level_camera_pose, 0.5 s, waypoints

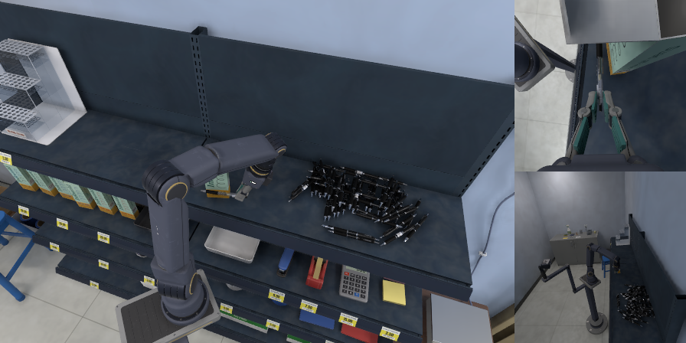R -43 746 607, -39 92 7, 16 0 99, 10. Camera 807, 1 73 68, 100 -1 0
R489686402461592507516500599010

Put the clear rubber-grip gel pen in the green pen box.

R499660401513599505506494600000
